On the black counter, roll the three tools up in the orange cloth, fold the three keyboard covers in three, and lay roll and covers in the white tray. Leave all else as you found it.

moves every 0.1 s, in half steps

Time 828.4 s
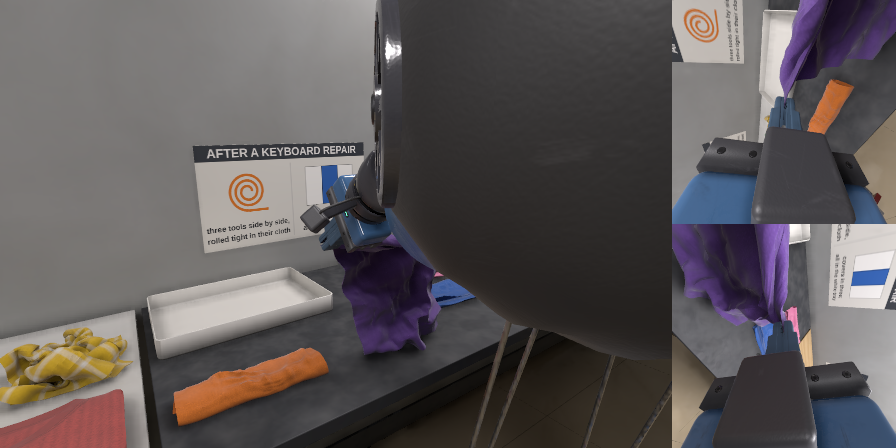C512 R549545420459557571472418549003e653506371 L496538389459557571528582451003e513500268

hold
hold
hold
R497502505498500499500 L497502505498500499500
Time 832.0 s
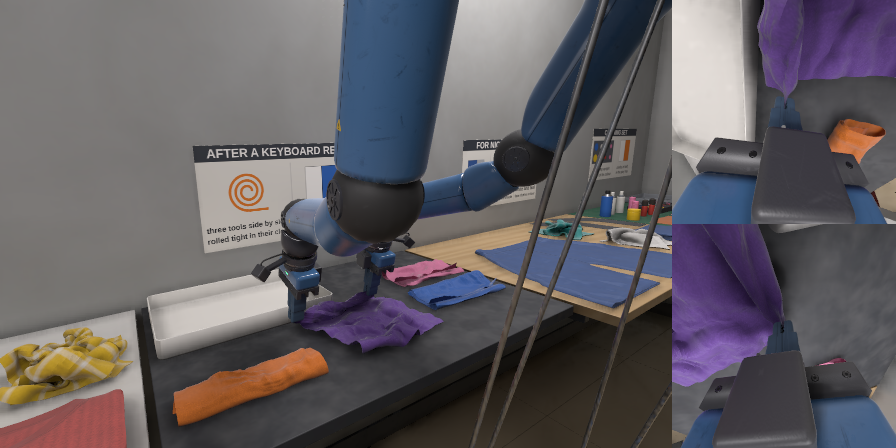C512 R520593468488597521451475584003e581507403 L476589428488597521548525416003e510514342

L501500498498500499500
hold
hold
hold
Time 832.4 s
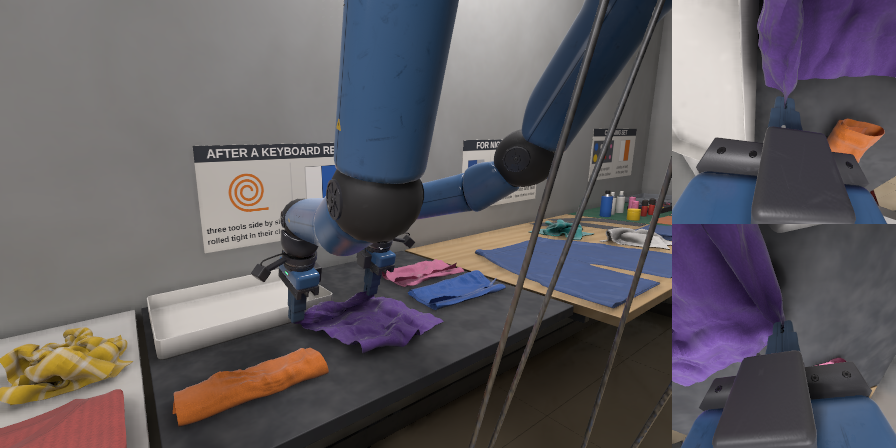C512 R520593468488597522451475584003e581507403 L476589428488597521548524416003e510514342

L500498500
R500498500 L499498502
R499498502 L501498503
hold
hold
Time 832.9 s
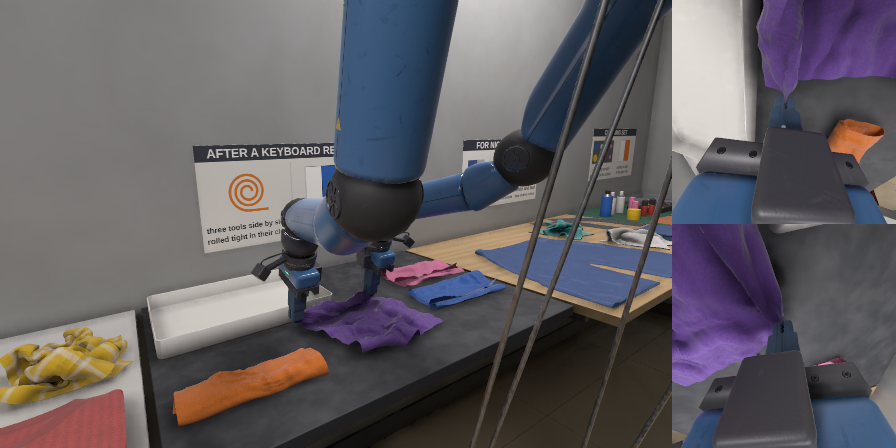C512 R520593468488597522451475584003e581507403 L476589428488597521548524416003e510514343

hold
R500500500500500500533 L500498500500500500533
hold
R500498500 L500500500
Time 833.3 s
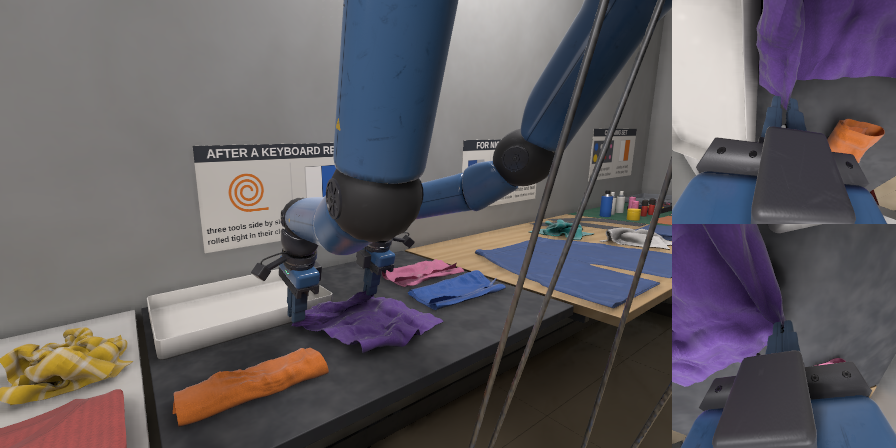C512 R520593468488597522451475584003e581507404 L476589428488597521548524416018e510514343

hold
hold
R500500500
hold
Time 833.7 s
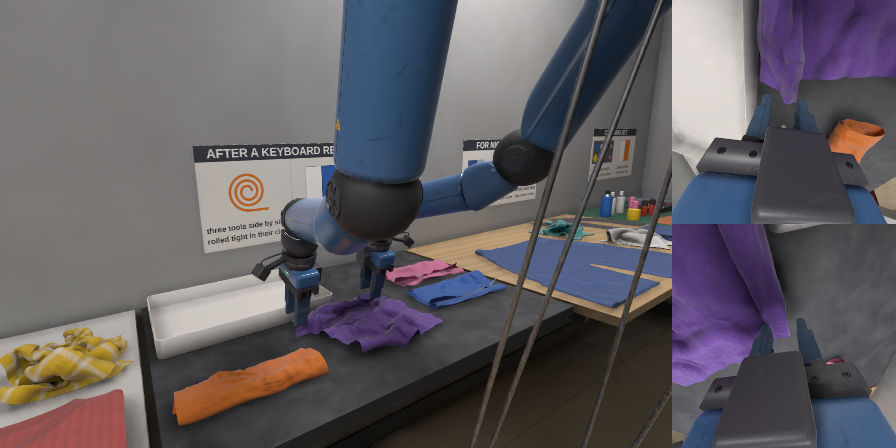C512 R520593468488597521451475584036e581507404 L476589428488597521548524416036e510514343

hold
L501500498
R499498502
R498498503 L502500497
hold
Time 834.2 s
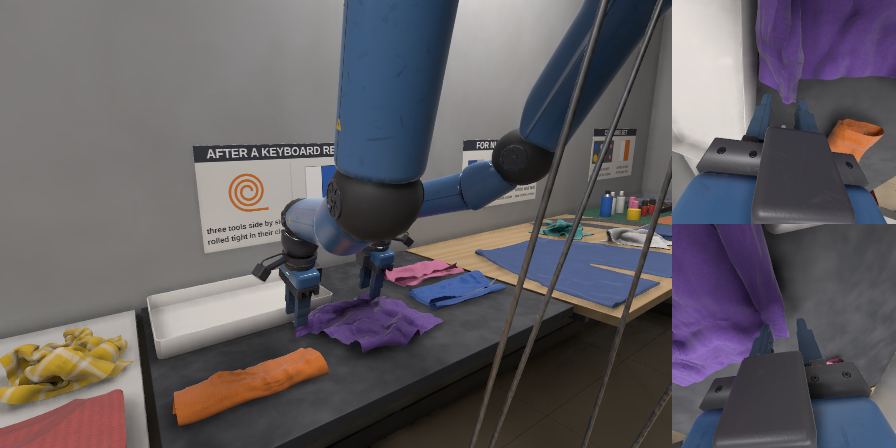C512 R520593469488597521451475584036e581507404 L476589428488597521548524416036e510514342

R498498503 L499500497
R498496503 L499498497
R500488504498500499500 L500490493498500499500
R503476506 L497480489497500498500
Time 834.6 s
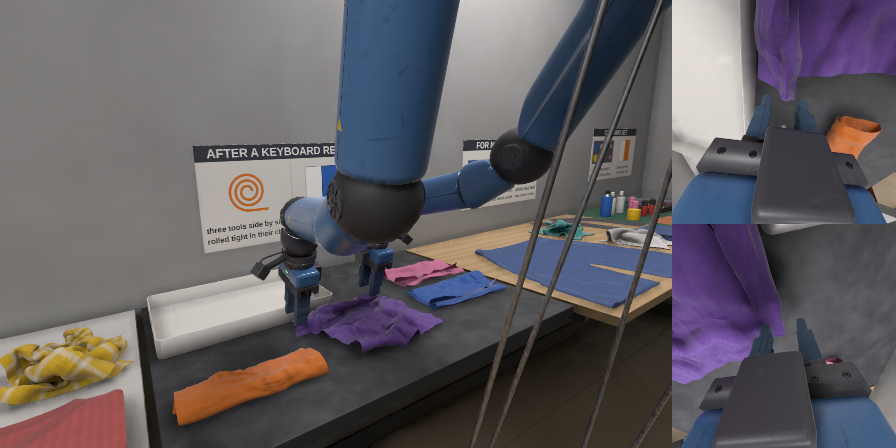C512 R520591470488597521451476584036e580507405 L476588427488597520548523416036e510514342

R506464510497500498500 L492468486495500497500
R511458509 L490458485493500496500
R521452508495500497500 L490456481491500495500
R541454505493500496500 L493458475491500495500
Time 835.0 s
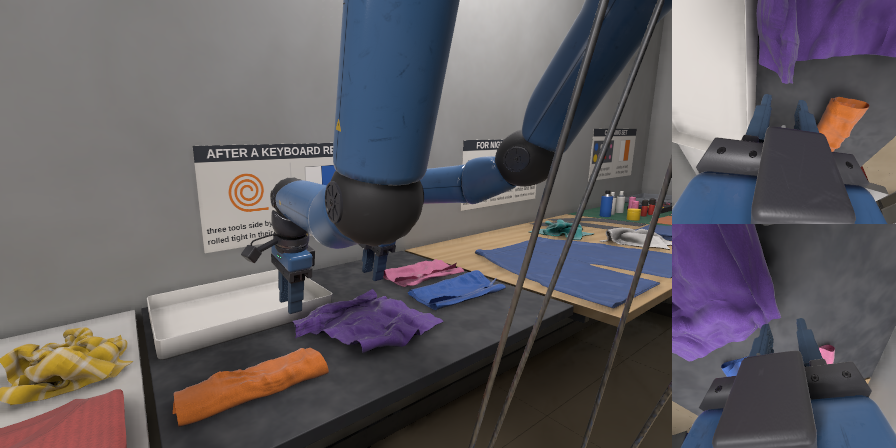C512 R523581472490598518451480585036e582507404 L474579423492599515549517415036e509514340

R559454506493500496500 L498460468491500495500
R573456501491500495500 L500460465491500495500
R579456500491500495500 L500462465491500495500
R579458500491500495500 L499464467491500495500
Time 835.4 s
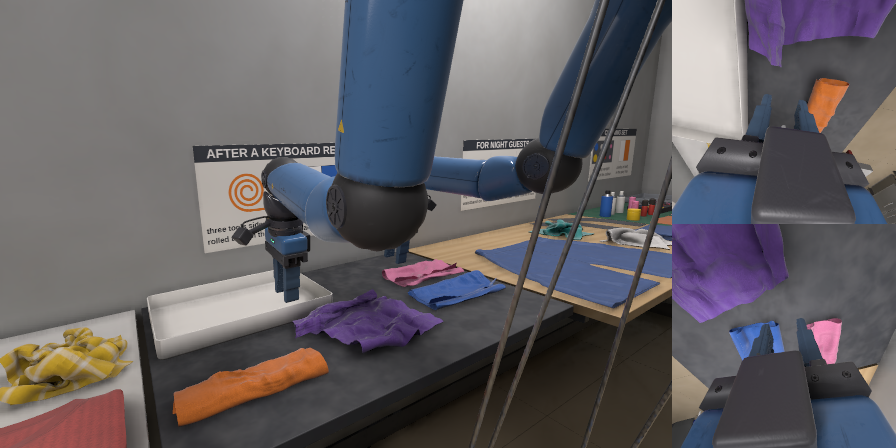C512 R540571472493599512450487586036e590511401 L474570415495600509549510414036e510515338

R566466499491500495500 L498472471491500495500
R544476500493500496500 L499482481
R525488501 L499490490496500500500
R509496501
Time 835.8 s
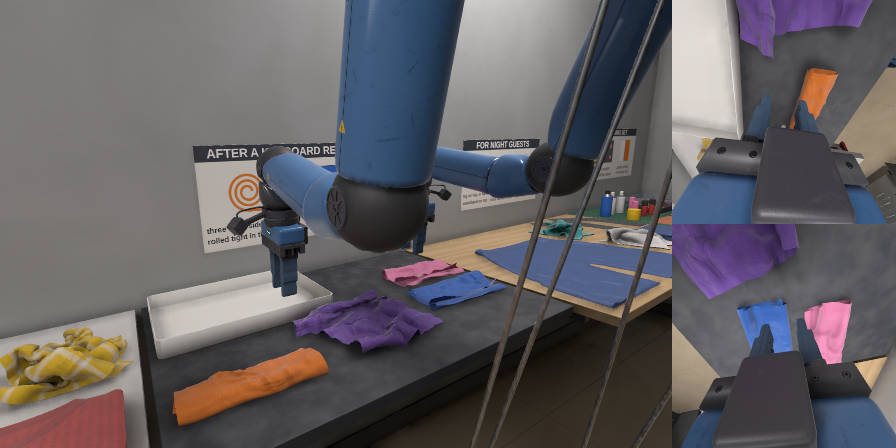C512 R548567472495600508450491586036e594512400 L474566411497600505550505413036e510515337

hold
hold
R500498500
R500500496501500498496 L504500500500500500494
R502504489 L512504500
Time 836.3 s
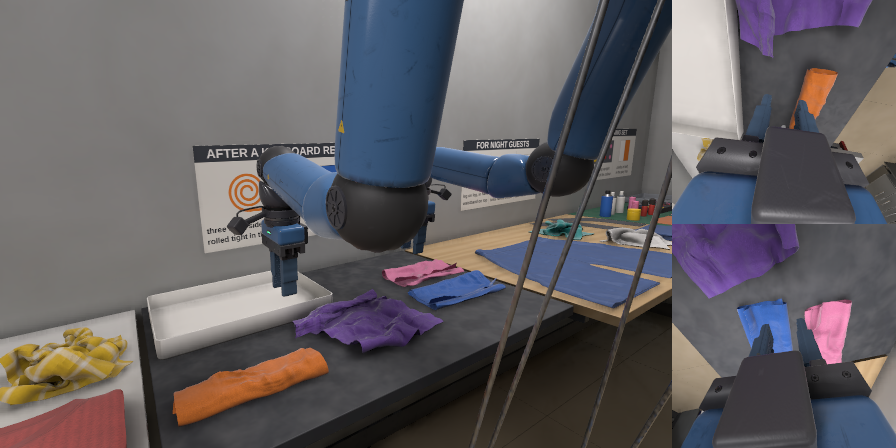C512 R548567472496600508450491586036e594512400 L474567412497600504550505413036e510515337

R501510478498498499500 L524510498
R502516464497496498500 L537516496
R503520451497494498500 L551520495499500497500
R505524440497492498500 L560522496
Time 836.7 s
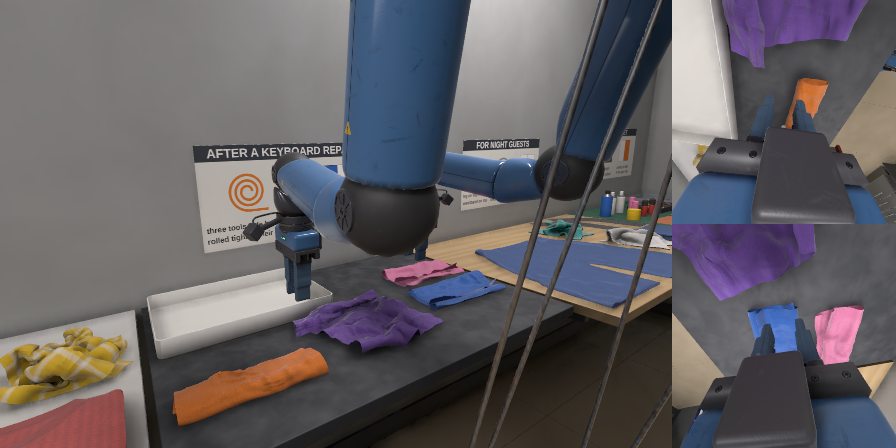C512 R549570464497600506447493585032e596514395 L482570411498600504550505413030e512516334

R505526436497490498500 L566526494498498499500
R503528435497490498500 L568526495
R504528438497492498500 L566528494498500499500
R504528438497492498500 L563528495
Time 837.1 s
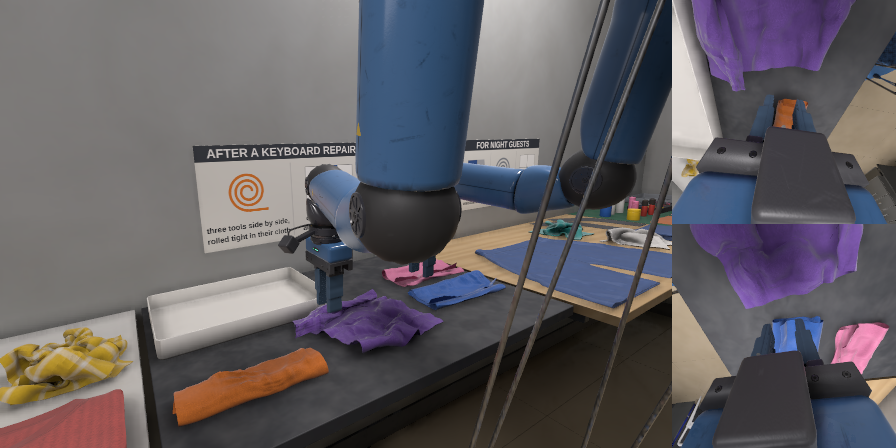C512 R550576450498600504441496581032e601516386 L496576410498600503550503414030e515516330

R504532442497492498500 L561532494499500497500
R504538449497492498500 L557538494
R504542458498492499500 L548540493499500497500
R502542469498494499500 L538542494
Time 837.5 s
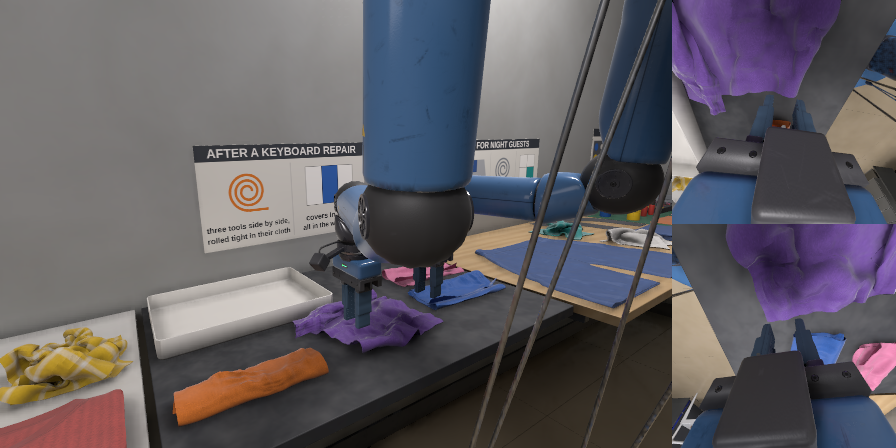C512 R550584439500600502436498577032e606517380 L509584409499600502550502414030e517516328

R500534479 L525536496
R501524487500498500500 L515524497
R501514494 L508512498
hold
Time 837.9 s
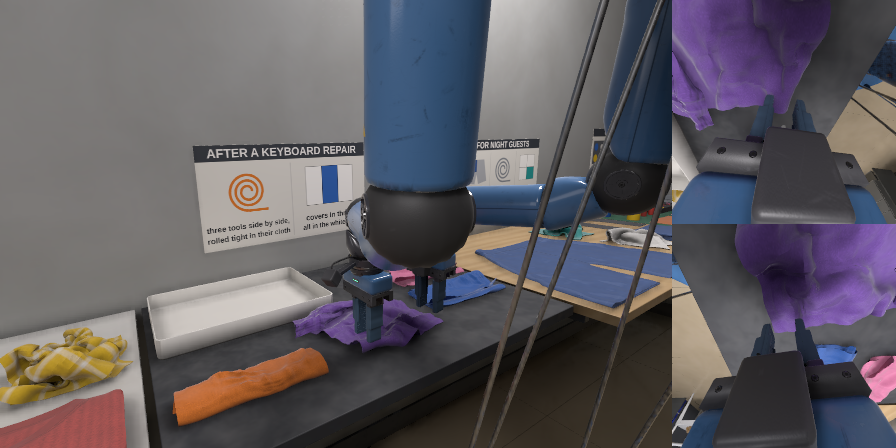C512 R551590435500600501435499576032e606517379 L513590408499600502550502414030e517516328

R500500500 L502500501
hold
hold
R500504500 L500504500
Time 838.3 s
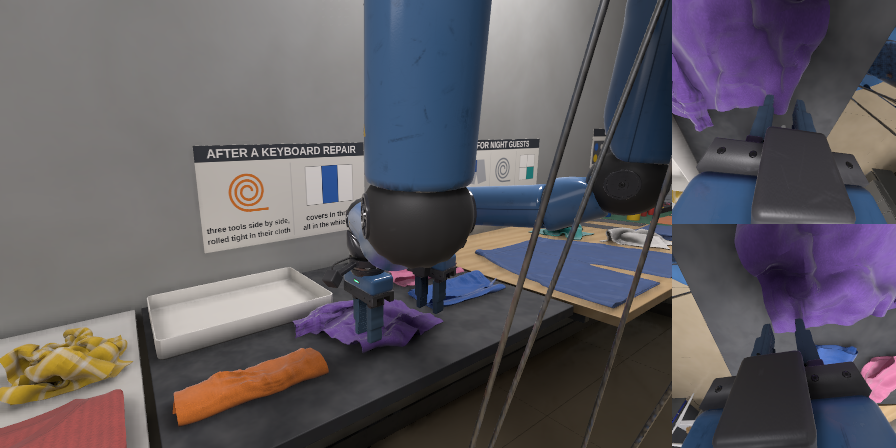C512 R551590435500600501435499576032e606517379 L513590408500600502550502414030e517516328

R502512501 L501512503
R503518502500502500500 L502518504
R503522502 L502522504
R502522501500502500500 L502522504
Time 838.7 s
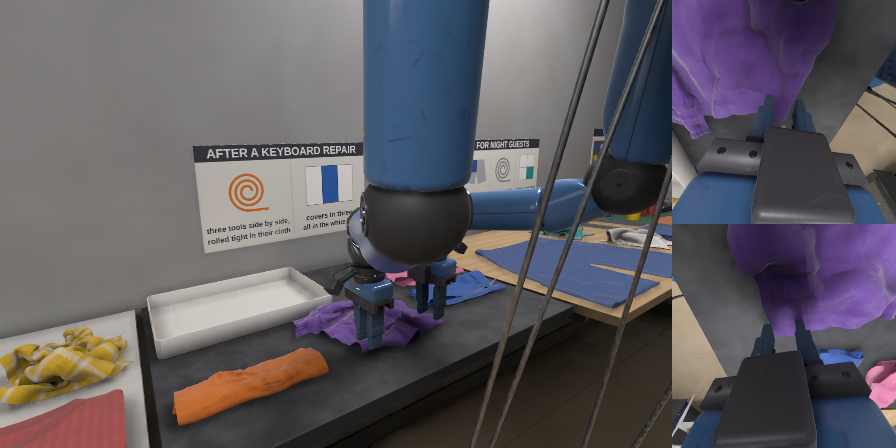C512 R551595436500600501436499577032e606517380 L514595409500600502550502414030e517516330

R503520499 L502518501
R501518498 L500516500500500500497
R500516500 L501516498500500500509
R500512500 L500512500
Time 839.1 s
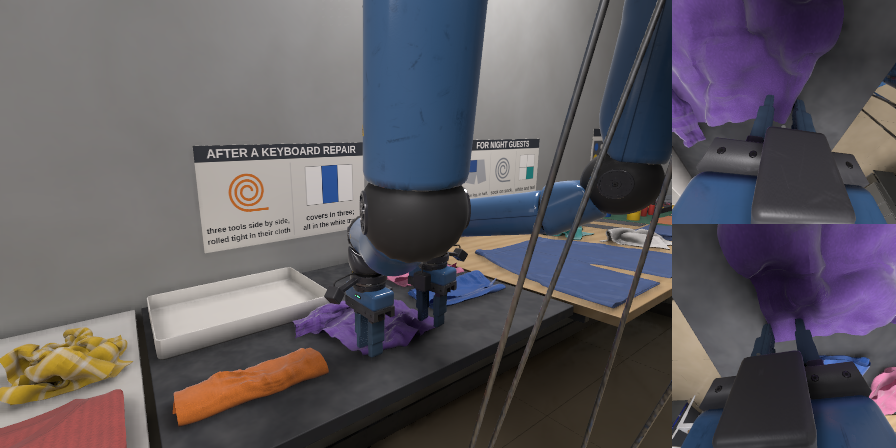C512 R551599436500600501436499577032e605517380 L514599409500600502550502414027e517516331

R500508500 L500508500
L500504500
R500504500
hold
hold
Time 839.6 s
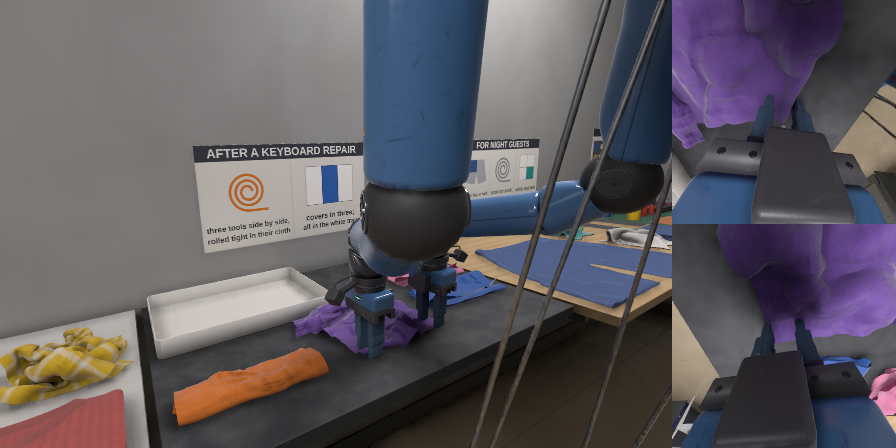C512 R551599436500600501436499577032e605516381 L514599409499600502550502414029e517516332

hold
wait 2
R499504502500500500494 L499504502498500499495
hold
R498504503 L499504502500500500494
